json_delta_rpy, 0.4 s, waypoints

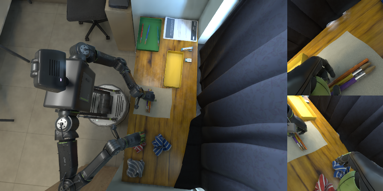R 410 -270 951, -1 0 -100, 94 34 -1, 96, tips 15 -12 123, 21 106 124, 4 106 125, -13 107 122, -28 104 102. L 495 5 769, 0 1 -100, -100 4 0, 10, tips 17 -29 106, 18 -65 108, 6 -43 74, -10 -41 65, -21 -40 58. Base. Camera 467 -190 1922, -2 20 -98, 100 8 0

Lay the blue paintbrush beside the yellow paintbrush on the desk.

{"right": {"position": {"x": 0.0, "y": 0.4, "z": 0.2}, "rotation": {"roll": 0.0, "pitch": 0.0, "yaw": -0.2}}, "left": {"position": {"x": -3.0, "y": 39.9, "z": 40.0}, "rotation": {"roll": 0.0, "pitch": 0.0, "yaw": -0.1}, "thumb": {"thumb_x": 0.0, "thumb_y": -0.1, "thumb_z": 0.9}, "middle": {"middle_x": 0.0, "middle_y": -0.6, "middle_z": -0.9}, "ring": {"ring_x": 0.0, "ring_y": 1.0, "ring_z": 0.6}, "little": {"little_x": 0.4, "little_y": -0.1, "little_z": 0.3}}, "base": {"forward": 0.6, "left": 0.0, "turn_left": 0.0}}
